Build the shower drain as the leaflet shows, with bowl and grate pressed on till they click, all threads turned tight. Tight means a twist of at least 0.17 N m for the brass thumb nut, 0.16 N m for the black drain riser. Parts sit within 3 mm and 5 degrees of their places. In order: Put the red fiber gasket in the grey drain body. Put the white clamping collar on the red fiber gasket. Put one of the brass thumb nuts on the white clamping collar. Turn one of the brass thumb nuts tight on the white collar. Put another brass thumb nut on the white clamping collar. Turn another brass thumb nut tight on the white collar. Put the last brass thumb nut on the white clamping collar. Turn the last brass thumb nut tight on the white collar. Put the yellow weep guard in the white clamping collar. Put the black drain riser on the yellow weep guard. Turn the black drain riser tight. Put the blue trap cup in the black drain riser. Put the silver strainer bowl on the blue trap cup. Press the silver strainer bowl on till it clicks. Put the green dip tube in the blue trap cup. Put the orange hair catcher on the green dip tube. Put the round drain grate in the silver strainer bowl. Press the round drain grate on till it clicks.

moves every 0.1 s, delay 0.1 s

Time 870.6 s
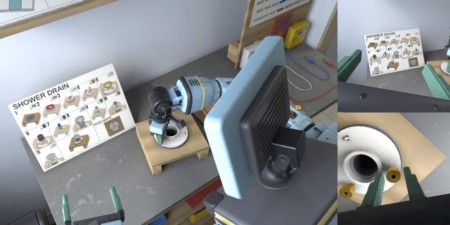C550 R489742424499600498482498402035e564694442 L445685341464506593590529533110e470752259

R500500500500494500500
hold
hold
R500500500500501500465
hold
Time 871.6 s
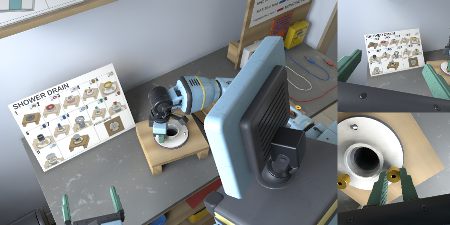C550 R489742425499600498491498400022e564694442 L445685341464506593590529533110e470752259

R500500500500542500500
R500500500500551500500
R500500500500554500500
R500500500500555500500
R500500500500555500500
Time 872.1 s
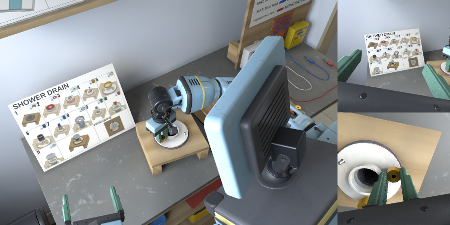C550 R489742425499600498416499446022e564693442 L445685341464506593590529533110e470752259

R500500500500555500500
R500500500500555500500e501496500
R500500500500555500500
R500500500500555500500
R500501500500555500500
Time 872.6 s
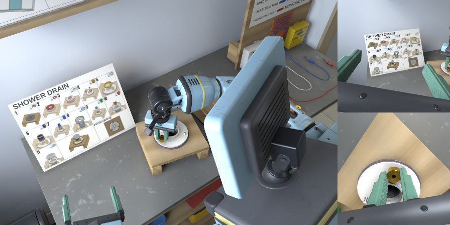C550 R489742425500600498411500545022e564692442 L445685341464506593590529533110e470752259

R500501500500555500500
R500501500500554500500e502494500
R500501500500554500500
R500501500500555500500
R500501500500555500500
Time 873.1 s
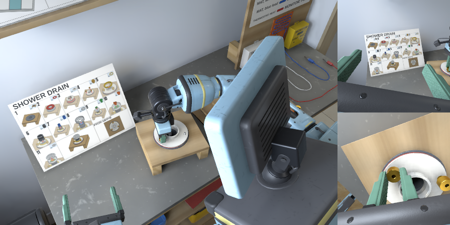C550 R489742425500600498483502599022e564690442 L445685341464506593590529533110e470752259

R500501500500555500500
R500501500500555500500
R500501500500555500500
R500501500500555500500
R500501500500555500500
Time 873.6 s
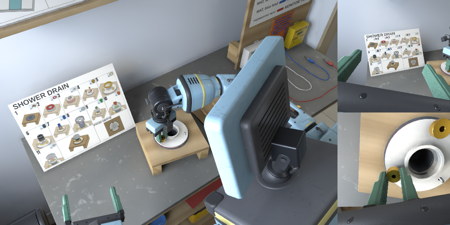C550 R489742425499600498577502564022e564689441 L445685341464506593590529533110e470752259

R500501500500555500500
R500501500500555500500e499491498
R500501500501555500500
R500501501501553500500
R500501501500545500500
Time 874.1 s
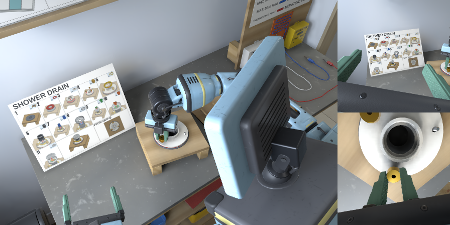C550 R489742424499600499594500466022e564685441 L445685341464506593590529533110e470752259

R500501501500534500500
R500501501500519500500
hold
hold
R500500501500499500513
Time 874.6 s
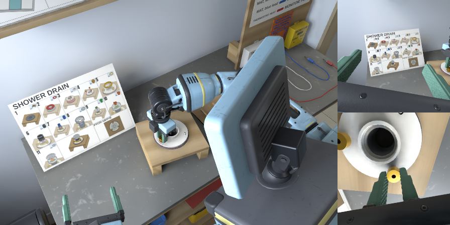C550 R489742424500600499564499423022e564684440 L445685341464506593590529533110e470752259

hold
hold
R500500500
R500500499500498500500
R500500499500486500500
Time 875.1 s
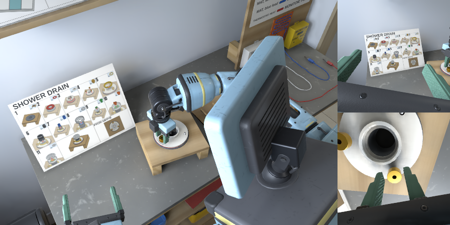C550 R489742425500600499565499424035e564684441 L445685341464506593590529533110e470752259

R500500500500471500500
R500500500500458500500
R500500500500449500500
R500500500500446500500
R500500500500445500500
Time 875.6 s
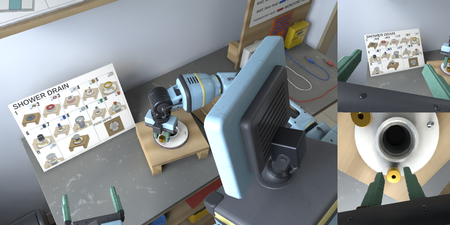C550 R489742425499600499597500474035e564686441 L445685341464506593590529533110e470752259

R500500500500445500500
R500500500500445500500
R500501500500445500500
R500500500500445500500
R500500500500446500500
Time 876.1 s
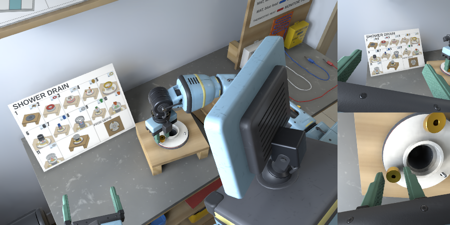C550 R489742425499600498571502570035e564689442 L445685341464506593590529533110e470752259

R500500500500446500500
R500500500500445500500
R500500500500445500500
R500500500500445500500
R500500500500445500500
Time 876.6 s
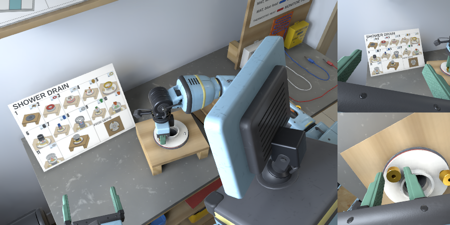C550 R489742425499600498465501594035e564691442 L445685341464506593590529533110e470752259

R500500500500445500500
R500501500500445500500
R500501500500446500500
R500500500500445500500
R500499500500445500500
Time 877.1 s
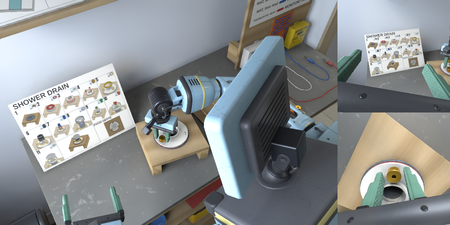C550 R489743425499600498402500518035e564693442 L445685341464506593590529533110e470752259

R500500500500445500500
R500500500500445499500
R500500500500446499500
R499500499500446500500
R500500500500447500500
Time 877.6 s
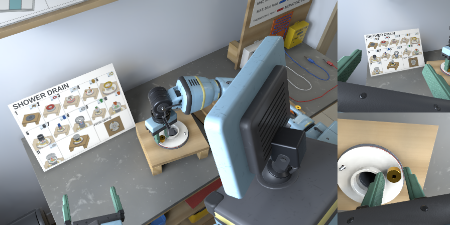C550 R489742425500600498435499424035e563694442 L445685341464506593590529533110e470752259

R500500500500455500500
R500500500500466500500
R500500500500481500500
hold
hold
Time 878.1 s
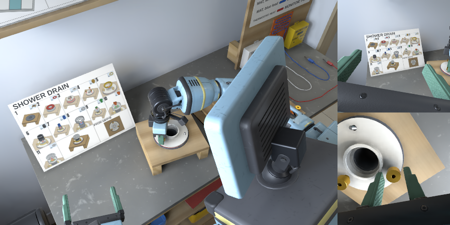C550 R489742425500600498491498400035e563695442 L445685341464506593590529533110e470752259

R500500500500500500500
R500500500500500500465
hold
hold
hold
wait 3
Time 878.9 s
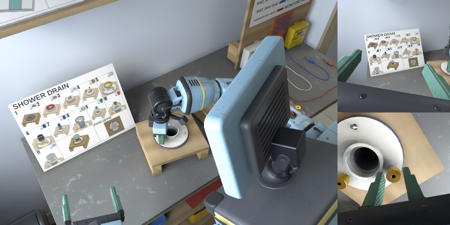C550 R489742425500600498492498400025e563695442 L445685341464506593590529533110e470752259

hold
R500500500500502500500
R500500500500514500500
R500500500500528500500e501495500
R500500500500540500500
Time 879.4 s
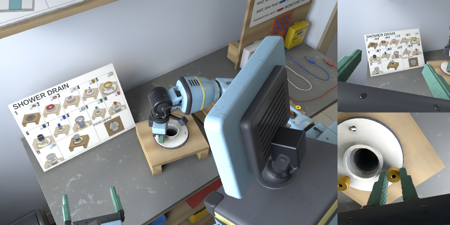C550 R489742425500600498483498401022e563695442 L445685341464506593590529533110e470752259

R500500500500549500500
R500500500500552500500
R500500500500553500500
R500500500500553500500
R500500500500553500500
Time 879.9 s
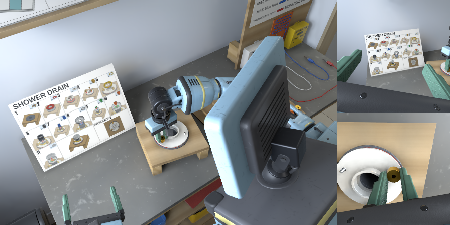C550 R489742425500600498413499452022e563693442 L445685341464506593590529533110e470752259

R500500500501553500500
R500500500501552500500
R500500500500552500500
R500500500500553500500e501496500
R500500500500553500500
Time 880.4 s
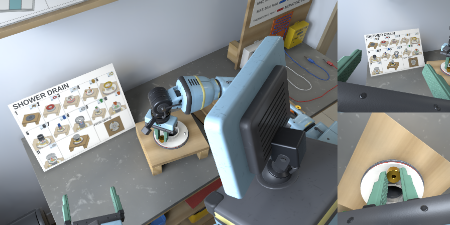C550 R489742425500600498412501547022e563692442 L445685341464506593590529533110e470752259

R500500500500553500500
R500500500500553500500
R500500500500553500500
R500500500501553500500
R500500500501553500500e500494499
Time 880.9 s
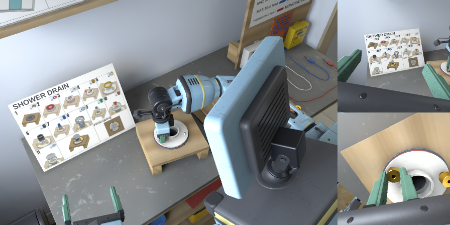C550 R489742425500600498493502600022e564691442 L445685341464506593590529533110e470752259

R500500500501553500500
R500500500501553500500
R500500500501553500500
R500500500501551500500
R500500500500543500500
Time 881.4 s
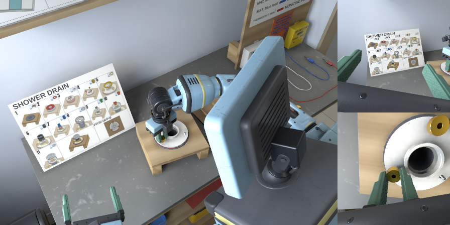C550 R489743425500600499585501552022e564688441 L445685341464506593590529533110e470752259

R500500500500533500500
R500500500500520500500
hold
hold
hold
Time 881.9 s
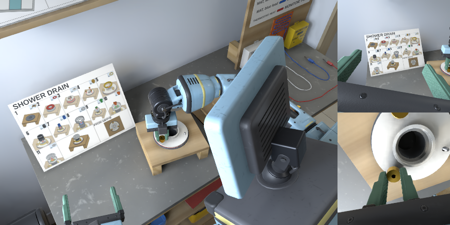C550 R489743424500600499599501515023e564688441 L445685341464506593590529533110e470752259

R500500501500502500512
hold
R500500500500501500500
hold
R500494500
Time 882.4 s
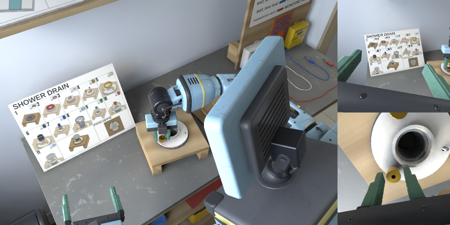C550 R489743425500600499599501514035e564688441 L445685341464506593590529533110e470752259

R501484501500499501500e502488500
R511477505501495503507
R527477511503489505500
R540481516505486507500
R546486519505485507500
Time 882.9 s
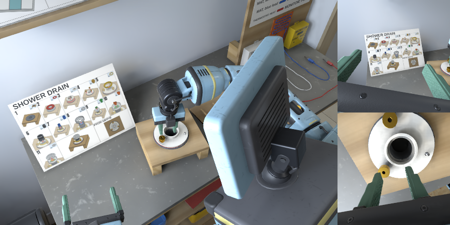C550 R499732429492600503596507528042e577681449 L445685341464506593590529533110e470752259

R548492520506485506500
R549495520507485505500
R550497520508484504500
R550498521509484503500
R550499521509485502500
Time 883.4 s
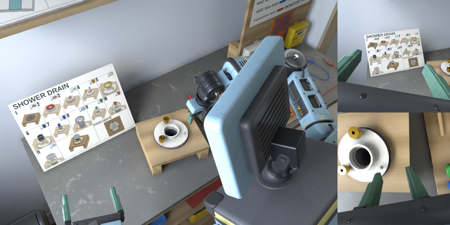C550 R523729439480597512584511553042e602681459 L445685341464506593590529533110e470752259

R550500521510486500500e558504503
R551501521511486499500e557505498
R551502521511486498500e556508494
R551503521510487495500
R552504520510487493500
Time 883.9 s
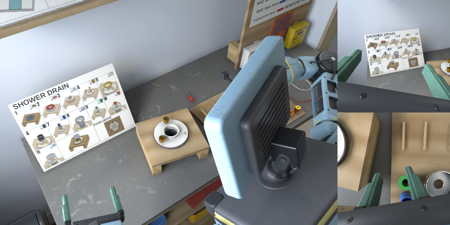C550 R554730452475593527564495576042e641686459 L445685341464506593590529533110e470752259

R552505520508487491500
R552505520506487490500
R553506519503487488500
R553508518500486487500
R552509518498486487500
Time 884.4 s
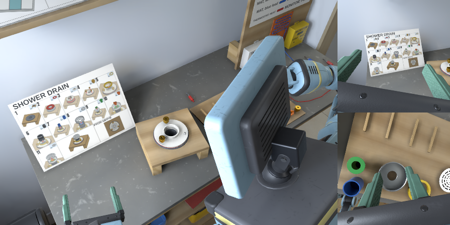C550 R583733462486594530540478589042e666695448 L445685341464506593590529533110e470752259

R552510518497486488500
R553510517496486489500
R552511517494486490500
R551512517493485491500e522514475
R551514517493484493500e519515476 Le498500499
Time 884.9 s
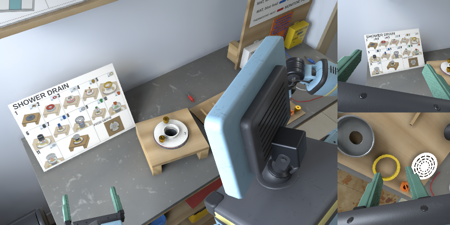C550 R609739471496598521513480597042e680701436 L445685341464506593590529533110e470752259

R550516516493485494500e518513476
R549518515492485496500e513510480
R546523515492484497500
R542527513492485499500
R532526510494487499500
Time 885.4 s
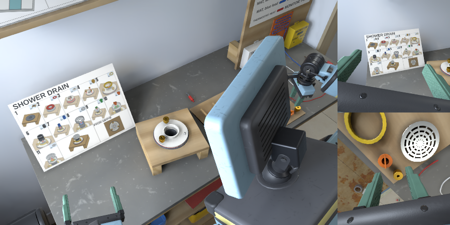C550 R635749479500600506483494598042e689707424 L445685341464506593590529533110e470752259

R518522506496491500500
R507515502498494500500
R502507500
R500502500500500500500
hold
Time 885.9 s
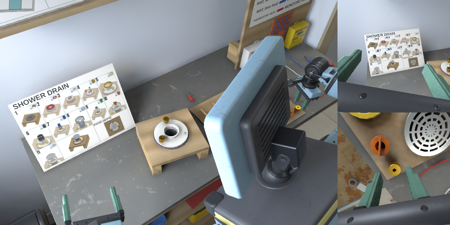C550 R643758481499600500471500596042e691707422 L445685341464506593590529533110e470752259

hold
R500506501
R499512501
R500513501
R500511500
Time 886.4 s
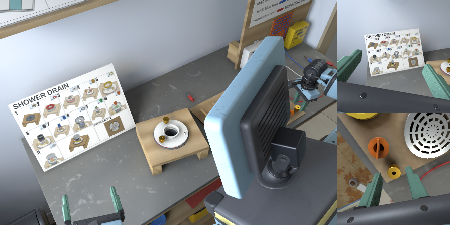C550 R642761482499600500471500596042e691707422 L445685341464506593590529533110e470752259

R500507500
hold
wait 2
R500500500500500500460
R500500500500500500460
R500500500500500500460
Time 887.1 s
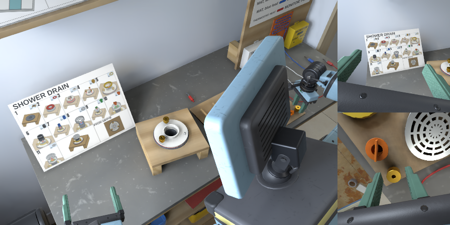C550 R642763482499600500472500596026e691707422 L445685341464506593590529533110e470752259

hold
hold
hold
R499495500500498500500e500505499
R498485500500496500500e500503500
R494475498500493500500e498498504
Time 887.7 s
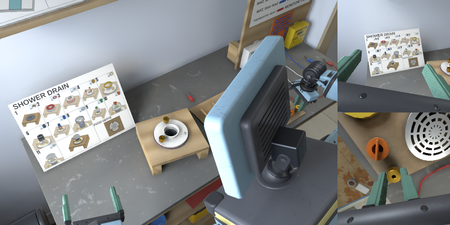C550 R642760482499600500469499595024e690708422 L445685341464506593590529533110e470752259

R486468494499487500500e496497507
R477466492499483500500e494496511
R470469490500482500500e491493515
R466475487500482500500e488495517
R464478487500482500500
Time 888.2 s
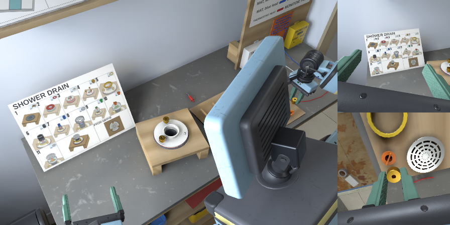C550 R631745478499600500445500583024e688706426 L445685341464506593590529533110e470752259

R462481487499482500500
R460484486499482500500
R460486485500482500500
R460488485500482500500
R459489485500482501500
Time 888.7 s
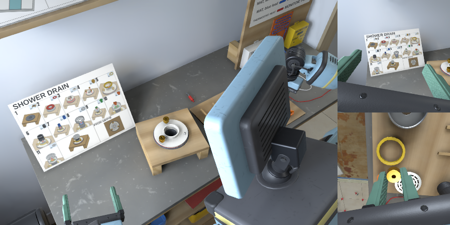C550 R610736470500600500419500559024e679701438 L445685341464506593590529533110e470752259

R459490485500482501500
R459490485500482500500
R459491485499482500500
R458493485499482500500e467484519
R458494485500482500500
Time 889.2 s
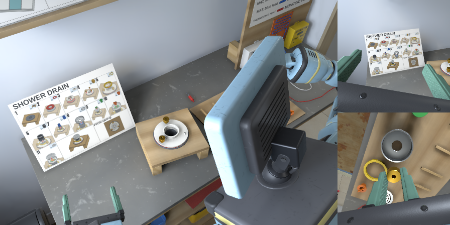C550 R585731461500600499403500525024e659692452 L445685341464506593590529533110e470752259

R458494485500482501500
R458495485500482501500
R458496485500482500500
R458497484500482500500e459489510
R458498484500482501500e460489507
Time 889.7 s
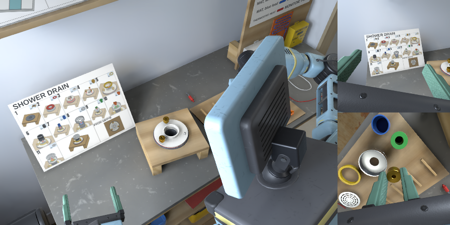C550 R562728452500600499400500490024e637685460 L445685341464506593590529533110e470752259

R458498484500482501500e458489504
R459500485500482500500
R458500485500482500500
R458501485500482501500
R458503484500482500500
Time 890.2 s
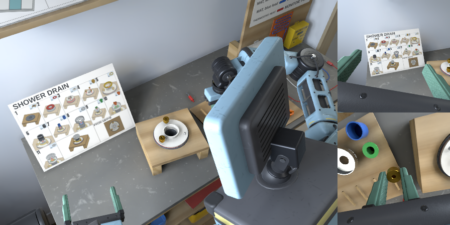C550 R541728444500600499408500460024e618682461 L445685341464506593590529533110e470752259

R458504484500482500500
R459506485500482501500e460499492
R461510486500482501500
R463514486500483501500
R470517489500485500500
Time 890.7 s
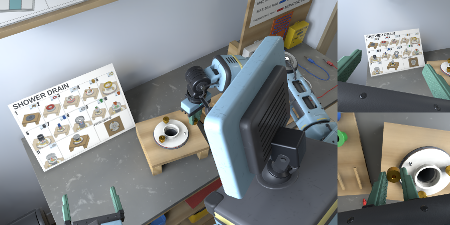C550 R517733435500600498429499429024e590683456 L445685341464506593590529533110e470752259

R481515493500489500500
R491511497500494501500
R498505499
R501501500500499500500
hold
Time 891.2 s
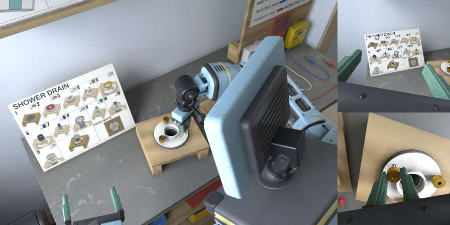C550 R511737434500600498438499422024e585686455 L445685341464506593590529533110e470752259

hold
R500503499
R500506499
R500508499
R500506500
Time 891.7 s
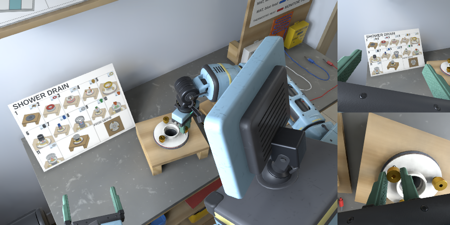C550 R511740433500600498438499422024e585687455 L445685341464506593590529533110e470752259

R500503500
hold
hold
R500502500
R500504500501502500500
R500504500501514500500
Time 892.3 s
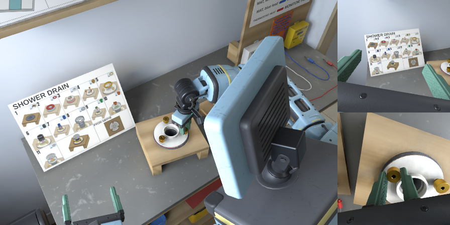C550 R511741433500600499438499422024e585688455 L445685341464506593590529533110e470752259

R499501500500528500500
R499501500500540500500e500494499
R500501500500549500500
R500502500500552500500
R500502500500552500500
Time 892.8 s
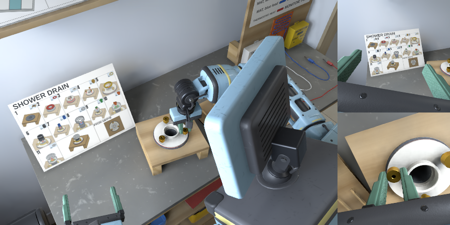C550 R511741433500600498401500487024e585686455 L445685341464506593590529533110e470752259

R500502500501553500500e499494498
R500502500501553500500
R500502500500552500500
R500502500500552500500e502493499
R500502500500552500500
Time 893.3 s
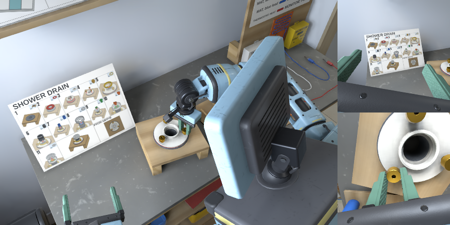C550 R511741433500600498436501576024e585683454 L445685341464506593590529533110e470752259

R500502500500552500500
R500502500501553500500
R500502501501553500500e501492498
R500502501500552500500
R500502501500552500500
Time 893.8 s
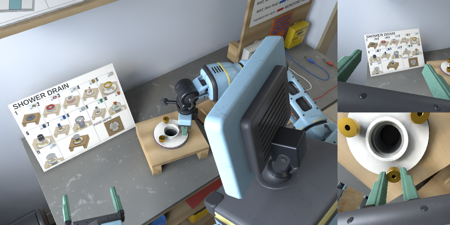C550 R511742433500600498529502596024e585679453 L445685341464506593590529533110e470752259

R500502501501553500500
R500502501501553500500e498490496
R500501501500552500500
R500501501500552500500
R500501501501553500500
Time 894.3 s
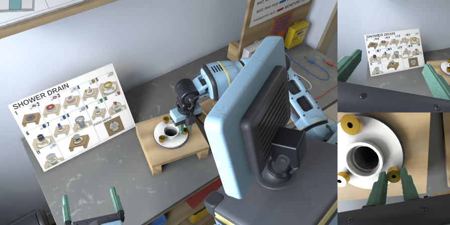C550 R511742433499600498596501528024e585675452 L445685341464506593590529533110e470752259

R500501501501553500500e498489495
R500501501500552500500
R500501501500551500500
R500501501500543500500
R500501501501532500500
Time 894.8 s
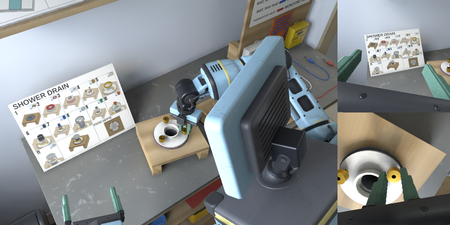C550 R511742433499600498579500439024e585670449 L445685341464506593590529533110e470752259

R500501501501518500500
R500501502500506500500
hold
hold
R500501501500500500511
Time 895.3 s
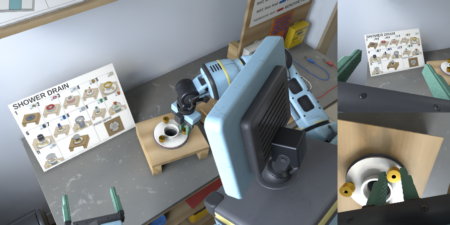C550 R511742433499600498568499427024e585669449 L445685341464506593590529533110e470752259

hold
hold
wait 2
R500499500
R500498500500492500500e499497498
R500499500500478500500
